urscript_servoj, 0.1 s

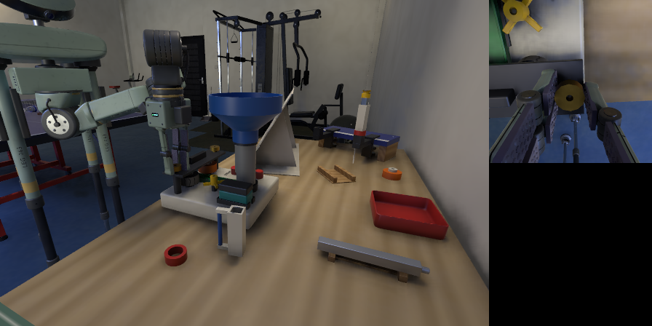R joints -51 105 77 80 76 105 131, 780 87 119, 0 0 -100, 28 -96 0, 26. Torso joints 544. Base. Camera 1266 -189 313, -65 68 -34, 72 69 0
servoj([-0.8870, 1.8405, 1.3525, 1.3990, 1.3330, 1.8259, 2.2897])
rq_move(200)
set_torso([0.544])
set_base([0.000, 0.000, 0.0000])

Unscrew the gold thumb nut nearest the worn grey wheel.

servoj([-0.8894, 1.8519, 1.3650, 1.4015, 1.3192, 1.8143, 2.0893])
rq_move(220)
